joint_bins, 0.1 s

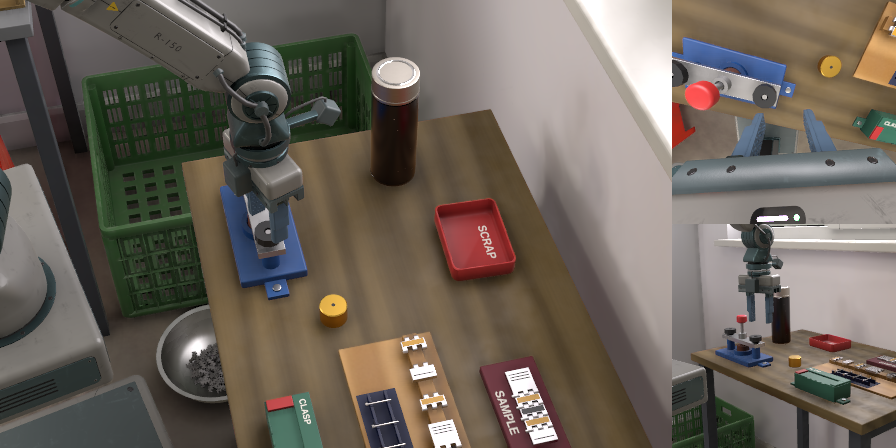R joints 22 9 7 129 -1 42 159, 406 -94 139, 0 0 -100, 13 -99 0, 46. Torso joints 430. Base. Camera 102 -978 1180, 27 60 -75, 90 -43 -2

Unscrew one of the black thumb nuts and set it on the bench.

112 129 114 128 131 127 138 106 128 128 128 128
